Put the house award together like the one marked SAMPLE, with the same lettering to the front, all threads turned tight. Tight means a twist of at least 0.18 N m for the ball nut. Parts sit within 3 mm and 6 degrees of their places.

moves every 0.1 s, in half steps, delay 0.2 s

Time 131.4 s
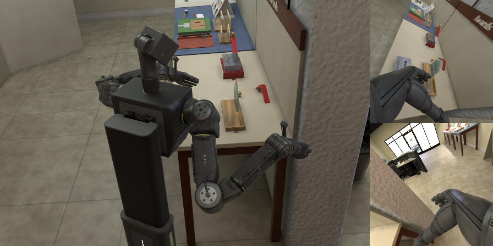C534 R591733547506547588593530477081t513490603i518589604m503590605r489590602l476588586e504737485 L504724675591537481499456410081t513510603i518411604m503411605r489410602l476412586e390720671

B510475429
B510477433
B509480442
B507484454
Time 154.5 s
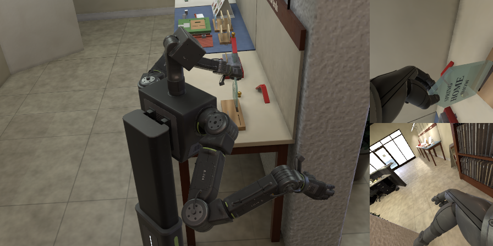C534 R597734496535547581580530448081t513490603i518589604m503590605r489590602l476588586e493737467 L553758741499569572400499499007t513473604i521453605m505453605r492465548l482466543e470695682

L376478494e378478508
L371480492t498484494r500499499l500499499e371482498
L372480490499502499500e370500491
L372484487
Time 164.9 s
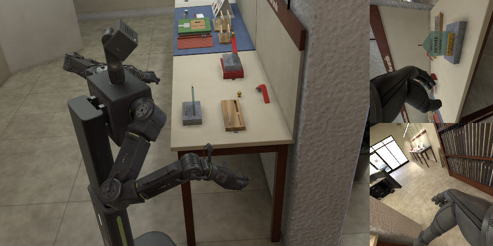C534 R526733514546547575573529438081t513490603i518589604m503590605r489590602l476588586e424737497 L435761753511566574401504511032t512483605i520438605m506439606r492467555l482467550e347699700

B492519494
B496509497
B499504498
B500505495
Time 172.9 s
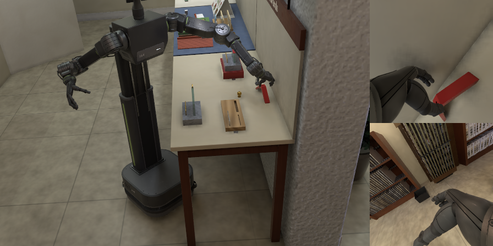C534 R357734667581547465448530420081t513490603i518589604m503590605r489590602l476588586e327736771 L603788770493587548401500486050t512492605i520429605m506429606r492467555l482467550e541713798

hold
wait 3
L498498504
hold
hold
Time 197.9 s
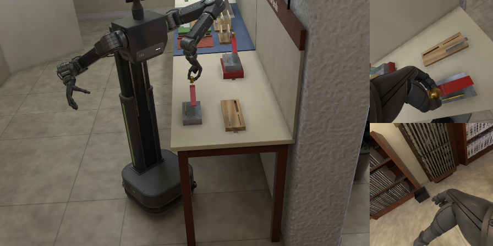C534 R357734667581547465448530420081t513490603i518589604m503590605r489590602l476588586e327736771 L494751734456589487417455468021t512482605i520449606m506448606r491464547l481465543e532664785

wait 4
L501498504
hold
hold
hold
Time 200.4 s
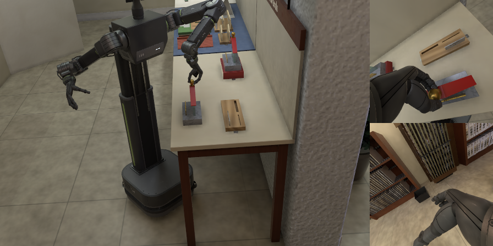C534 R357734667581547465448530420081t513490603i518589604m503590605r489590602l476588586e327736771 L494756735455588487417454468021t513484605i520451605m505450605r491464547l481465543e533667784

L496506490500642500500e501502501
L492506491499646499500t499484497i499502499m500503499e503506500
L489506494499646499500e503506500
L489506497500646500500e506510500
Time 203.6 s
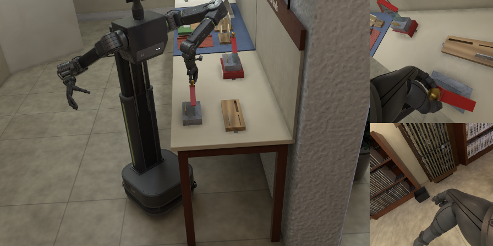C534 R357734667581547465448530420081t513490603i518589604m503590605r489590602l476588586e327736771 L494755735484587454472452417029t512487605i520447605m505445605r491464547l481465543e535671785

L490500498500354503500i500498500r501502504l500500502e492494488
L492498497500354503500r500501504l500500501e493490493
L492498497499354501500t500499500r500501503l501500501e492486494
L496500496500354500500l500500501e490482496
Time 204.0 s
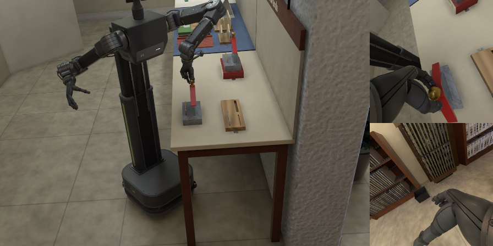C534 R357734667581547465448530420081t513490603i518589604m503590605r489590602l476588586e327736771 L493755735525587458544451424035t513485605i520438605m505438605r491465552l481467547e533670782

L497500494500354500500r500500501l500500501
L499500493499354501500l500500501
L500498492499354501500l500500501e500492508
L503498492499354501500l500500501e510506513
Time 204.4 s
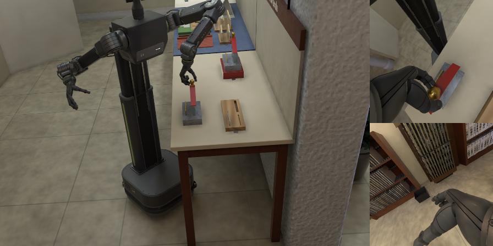C534 R357734667581547465448530420081t513490603i518589604m503590605r489590602l476588586e327736771 L493755735547587486584451476034t513484605i520438605m505438605r491466554l482467548e531667781

L506500494499354501500e512508516
L507500496499354501500l501500501e514510517
L509500497499354501500e511506517
L510498499499354501500e514510520
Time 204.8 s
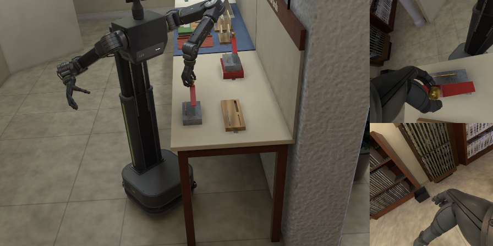C534 R357734667581547465448530420081t513490603i518589604m503590605r489590602l476588586e327736771 L493755734537587532566451557034t513484605i520438605m505438605r491466555l481467549e532667782

L510498502500354500500e510504516
L510498504500354500500e504498510
L510500504500354500500e503496509
L510500507499354499500e507508510
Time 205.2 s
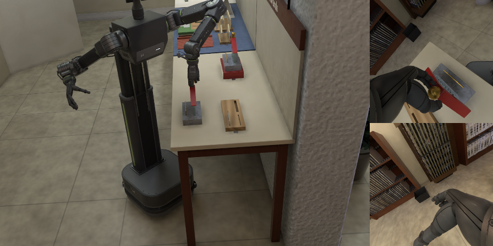C534 R357734667581547465448530420081t513490603i518589604m503590605r489590602l476588586e327736771 L493755734499587549500451587034t513484605i520438605m505438605r491466555l482467549e534668786

L508500509499354499500
L507498510499354499500
L505498511500352500500t500497500i500503500m500502500e497496497
L501500513500352500500t500494500i500505500m500505500e495492491
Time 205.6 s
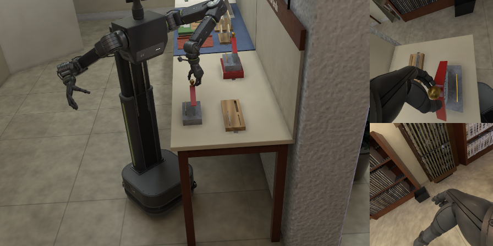C534 R357734667581547465448530420081t513490603i518589604m503590605r489590602l476588586e327737771 L493755735466587535439451563034t513484605i520438605m505438605r491466555l482467549e535668787

L498500513500362500500e492492488
L498500510500402500500t500495500i500505500m500505500
Lt500495500i500505500m500505500
Lt500500499i500501500m500505500
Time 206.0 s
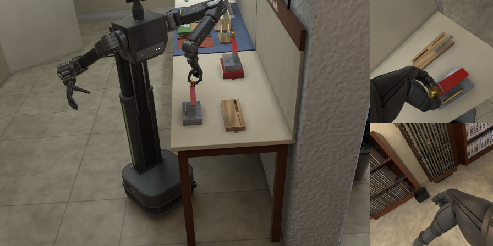C534 R357734667581547465448530420081t513490603i518589604m503590605r489590602l476588586e327736771 L494755735452587491414451485026t513480605i520442605m505441605r491466555l482467549e534668787

Li500499500m500505500
Lt501495499i499503499m500501499
Lt502488498i499505499m500502499r500500498l500500499
L501500499500526500500t501491499i499504499m500501499l500500498
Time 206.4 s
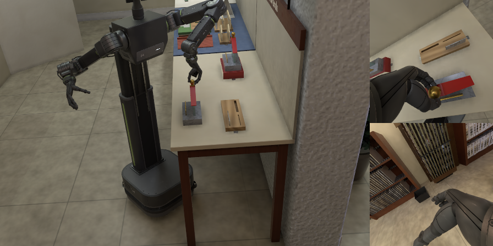C534 R357734667581547465448530420081t513490603i518589604m503590605r489590602l476588586e327737771 L494755735455587481420451466024t512481604i520443605m505446606r491466555l482467549e534668786

L502502496500572500500m500502499r500500497
L500504492500614500500t501492499i499505499m500503499l500500498e506508503
L499504490499636499500t501491498r500500498l500500498
L497502491499644499500t501489498i500506499m500504499r500500498e503504503
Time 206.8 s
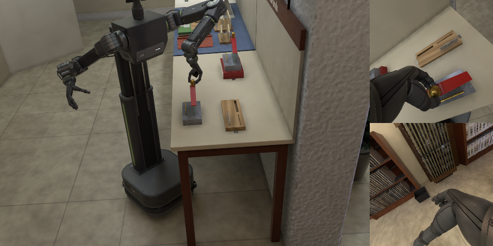C534 R357734667581547465448530420081t513490603i518589604m503590605r489590602l476588586e327737771 L494755735452587492414451486021t513478605i520444605m505445605r492466553l482467548e534668787

L495502491500646500500t501487497r500500498l501499498e504508502
L493502493500648500500t501486496m500504498r500500498e503508500
L492502494500648500500r500500498l500499498e503512497
L492502497499648501500t500486496r500499498e503514497
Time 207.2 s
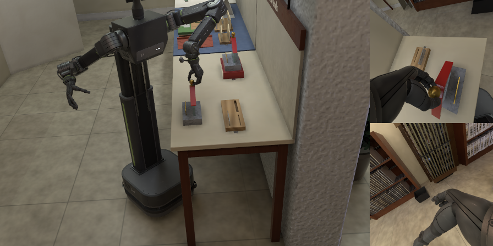C534 R357734667581547465448530420081t513490603i518589604m503590605r489590602l476588586e327736771 L493755735463587531433451555021t513479605i520445605m505446605r492466551l482466545e535669787

L489502500499646501500r500499498l500500498e503516494
L489502503499646501500e502518490
L489502505499646501500e503518492
L491502508499648501500e503520492
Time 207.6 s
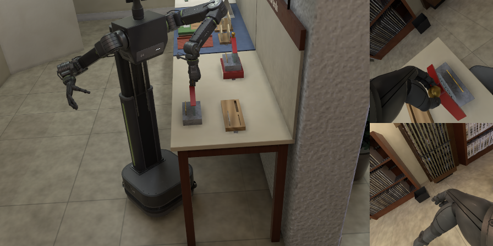C534 R357734667581547465448530420081t513490603i518589604m503590605r489590602l476588586e327737771 L493756734500587549500451587020t513478604i520445605m505446605r492465548l482466543e535671786

L491502511500646500500i499506498r500499499l500499500e503522492
L494502514500646500500e502524490
L495502515501646501500e502520493
L498502516501648501500e503520494
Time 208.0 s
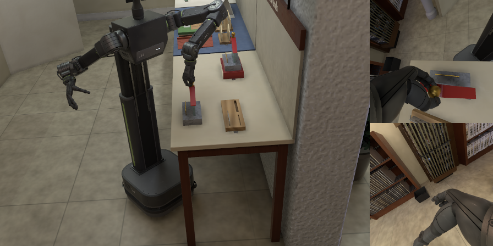C534 R357734667581547465448530420081t513490603i518589604m503590605r489590602l476588586e327736771 L493756734538587531567451557020t512478604i520444605m505445605r492465548l482465543e536674785

L500502517501648501500e502516496
L501502516500648500500e503516497
L504502516501646499500e503514497
L505502514501646499500e503510500
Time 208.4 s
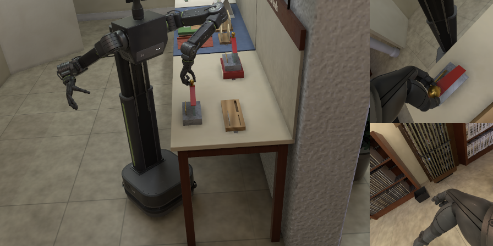C534 R357734667581547465448530420081t513490603i518589604m503590605r489590602l476588586e327736771 L493755735548587496587451494020t512478604i520444605m505445605r492464547l482465543e536677784

L507502513501646499500e497488500
L510502510501646499500e494480500
L511502509501648499500e493472501
L511502506501648499500e491466503
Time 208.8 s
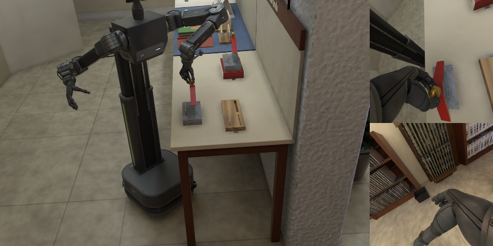C534 R357734667581547465448530420081t513490603i518589604m503590605r489590602l476588586e327736771 L493756735529587460552451430020t512478604i520445605m505445604r492464547l482465543e536678784

L511502503501646499500e496478504
L508502503501620499500t500493499i499503500m500502500e498484507
L506502503501574499500t499500500i500501500m500501500e501496504
Lt500501500i500499500m500499500
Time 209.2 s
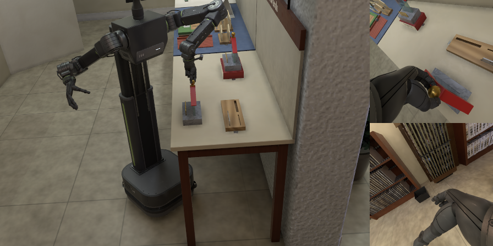C534 R357734667581547465448530420081t513490603i518589604m503590605r489590602l476588586e327736771 L493756735483587454470451418020t512478604i520445605m505446604r492464547l482465543e535673785

Lt500501500i500498500m500497500
Lt500501500i500497500m500496500
Lt500502500i500496500m500496500
Lt500504500i500495500m500495501r500500501l500502502
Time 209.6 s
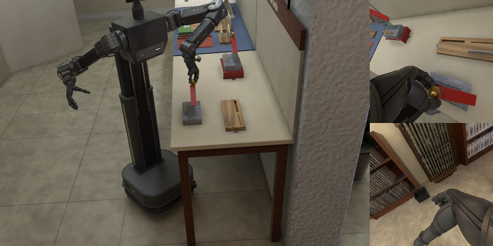C534 R357734667581547465448530420081t513490603i518589604m503590605r489590602l476588586e327736771 L493756735473587459453451427024t512481605i520444605m505445605r492464547l482465543e535673785

Lm500495501r500502505l501502503
Lt501502500l500502505
Lr500501503l500501503
Lr500500502
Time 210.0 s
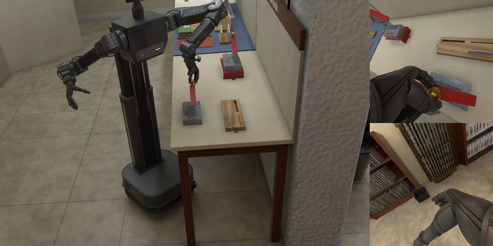C534 R357734667581547465448530420081t513490603i518589604m503590605r489590602l476588586e327736771 L493756735474587459453451427033t512484605i520438605m505439605r492466550l482467545e535673785

Lr500500502l500500501
L498498504500474500500
L496498504500428500500r500500502l501500501
L491500505500386500500r500500502l501500501e495498489
L490500504500364500500l501500501e492496486
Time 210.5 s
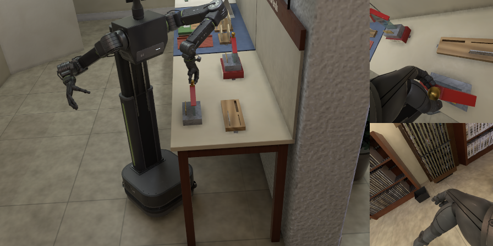C534 R357734667581547465448530420081t513490603i518589604m503590605r489590602l476588586e327736771 L493756735475587458455451425034t513485605i520438605m505438606r492466553l482467548e535673785

L489500503500356500500l500500501e492496486
L490498501500354500500l500500501e493494490
L490498498499354501500l500500501e493492493
L492498497499354501500e492488494
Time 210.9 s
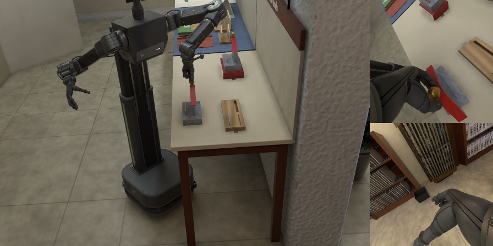C534 R357734667581547465448530420081t513490603i518589604m503590605r489590602l476588586e327736771 L493756735510587452517451414034t513485605i520438605m505438606r492466555l482467549e534673783

L493500496499354501500e493486496
L496500493499354501500e492482497
L499500493499354501500e492478500
L499500493500354503500
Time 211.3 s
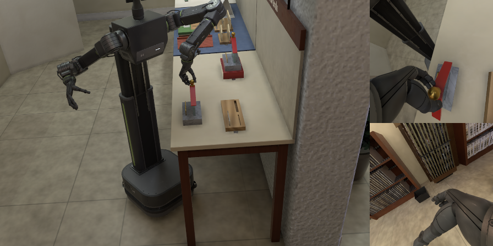C534 R357734667581547465448530420081t513490603i518589604m503590605r489590602l476588586e327736771 L493756735540587472572451450034t513485605i520438605m505438606r492466555l482467550e533671781

L502498493500354503500e498488507
L504498493499354501500e501492510
L507498496500354500500e510506516
L509498497500354500500
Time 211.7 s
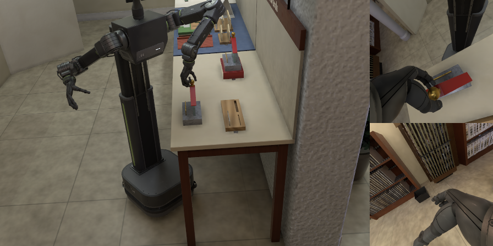C534 R357734667581547465448530420081t513490603i518589604m503590605r489590602l476588586e327736771 L493756735545587518581451532034t513485605i520438605m505438606r492466555l482467550e531667781

L510500499499354501500e512508519
L510500499497354500500e511506517
L510500502497354500500e508502514
L510498504500354500500e503494509
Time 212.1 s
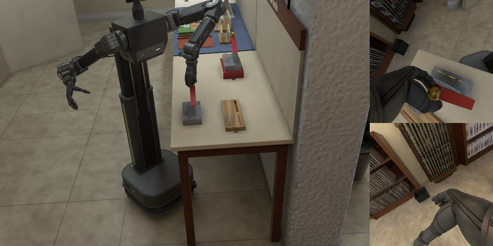C534 R357734667581547465448530420081t513490603i518589604m503590605r489590602l476588586e327736771 L493756734515587546528451583034t513485605i520438605m505438606r492466555l482467550e533668784

L510498507500354500500e508508512
L508498509500352500500
L507500510500352500500
L505500511500354500500
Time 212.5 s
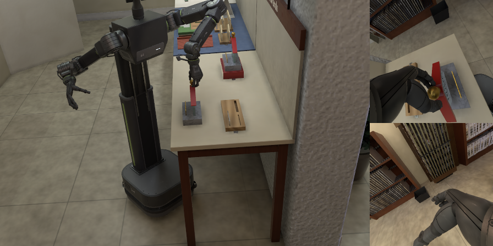C534 R357734667581547465448530420081t513490603i518589604m503590605r489590602l476588586e327736771 L493756734474587541454451574034t513485605i520438605m505438606r492466555l482467550e534668786

L504500513500354500500t500494500i500505500m500505500e494492494
L501500513500354500500
L500498511501380499500i500505500m500506500
L498498507501426499500t500500499i500505500m500506500
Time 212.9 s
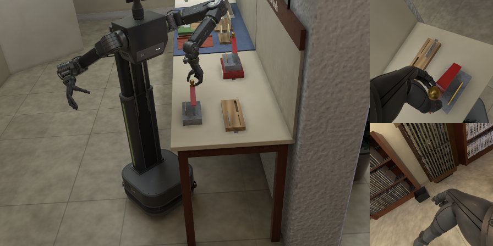C534 R357734667581547465448530420081t513490603i518589604m503590605r489590602l476588586e327736771 L494756735451587507414451512033t513484605i520439605m505438606r492466555l482467550e535669787

Lt500502500i500503500m500506500
Li499500500m500506500
Lt500496500i499501500m500501499
L501500501t501491499i499504499m500503498r500500499l500500499
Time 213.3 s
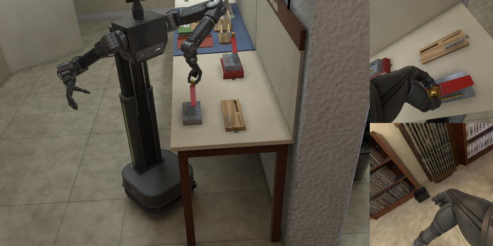C534 R357734667581547465448530420081t513490603i518589604m503590605r489590602l476588586e327736771 L494756735455587481419451466024t513481604i520444606m505445606r492466555l482467550e534668786

Lt501490498r500500497l500500498
Lm500504498l501500498
Lt501491498i500505499m500506498l501500498
Lr500500498l501500498
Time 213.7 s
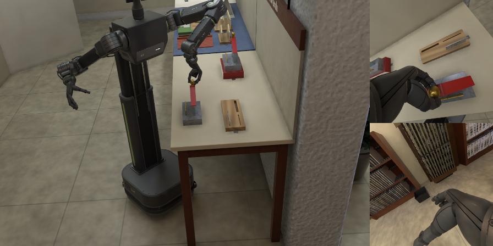C534 R357734667581547465448530420081t513490603i518589604m503590605r489590602l476588586e327736771 L494756735455587481420451465022t513480605i520445605m505446606r492466555l482467549e534669786

Lr500500498
hold
Lr500500498l500500498
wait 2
L500502497499548501500r500499498l500499499
L500502492499596501500e504504504
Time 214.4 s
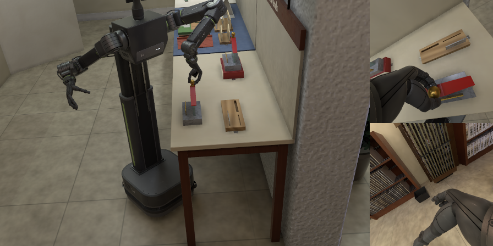C534 R357734667581547465448530420081t513490603i518589604m503590605r489590602l476588586e327736771 L494756735455587481420452466021t513480604i520446605m505446606r492466550l483467545e534669786

L500502489500632500500
L499502490499644499500t499488497i499505498r499499499l500499499
L496502490499646499500t499487497e504506504
L495502491497646500500t499486497m501506498e501506501
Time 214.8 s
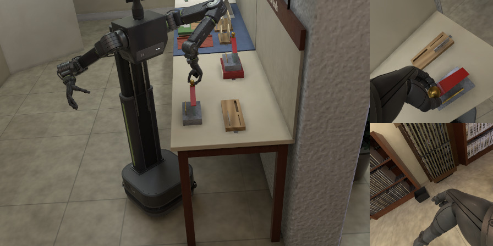C534 R357734668581547465448530420081t513490603i518589604m503590605r489590602l476588586e327736771 L494756735451587502413451503021t514480605i520446605m505447605r492466548l482466544e535669786

L490500493499646501500r500499499l500499499e501508499
L490500496499648501500e503512497
L489500497499648501500m500505498e503514494
L490502501500646500500e503518492
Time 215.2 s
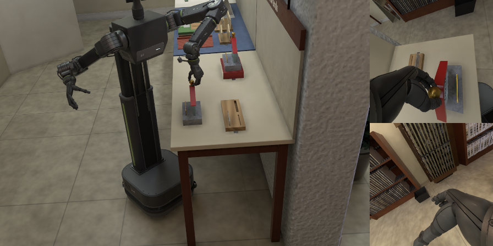C534 R357734667581547465448530420081t513490603i518589604m503590605r489590602l476588586e327736771 L493756734470587538446451569021t514481605i520447605m505447605r491465548l482465543e535670786

L490502504500646500500e503518492
L490500507500646500500e502520490
L490500510499646501500e502520493
L493500513501646501500e503518494
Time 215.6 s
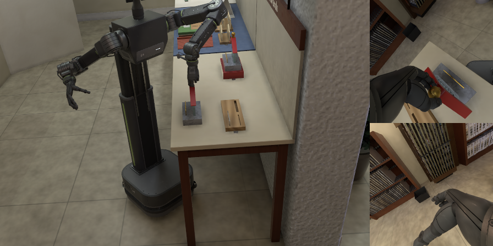C534 R357734667581547465448530420081t513490603i518589604m503590605r489590602l476588586e327736771 L493756734511587548518451585021t514480605i520447605m505447605r492464547l482465543e535673785

L494502514501646501500e503518494
L497502514501646501500t498487497i499506499e503518494
L500502517500648500500e502520493
L502502517501648499500e503514497
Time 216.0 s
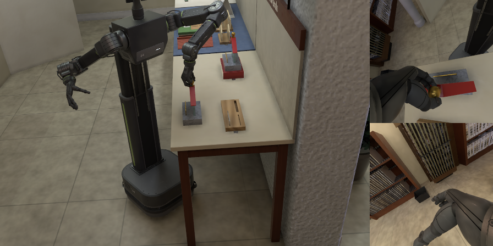C534 R357734667581547465448530420081t513490603i518589604m503590605r489590602l476588586e327736771 L492756734543587522577451541020t514479605i520446605m505447605r492464547l482465543e536676784

L504502516501646499500e503514497
L507502513501646499500e501510499
L508502512501646499500e501502501
L510502510501646499500e496484498
